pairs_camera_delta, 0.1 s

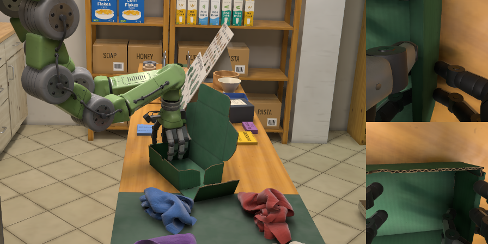R -52 88 1805, -8 90 43, -46 -42 78, 102, tips 18 -57 147, 18 60 146, -18 59 146, -18 -58 147. L -24 101 1902, 9 99 10, -45 -5 89, 14, tips 18 15 144, 18 -16 144, -18 -16 144, -18 15 145. Base. Camera 1592, 3 -94 -33

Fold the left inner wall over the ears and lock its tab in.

R: position x=+2 y=+30 z=-3 rotation rx=-6.8 ry=+1.6 rz=-1.9 grip=-42 thumb thumb_x=+0 thumb_y=+0 thumb_z=+0 index index_x=+0 index_y=-42 index_z=-1 middle middle_x=+0 middle_y=-40 middle_z=-1 ring ring_x=+0 ring_y=+0 ring_z=+0 | L: position x=+4 y=+0 z=-1 rotation rx=-0.1 ry=+0.0 rz=+0.0 grip=-3 thumb thumb_x=+0 thumb_y=-3 thumb_z=-2 index index_x=+0 index_y=+0 index_z=+0 middle middle_x=+0 middle_y=+0 middle_z=+0 ring ring_x=+0 ring_y=-3 ring_z=-2
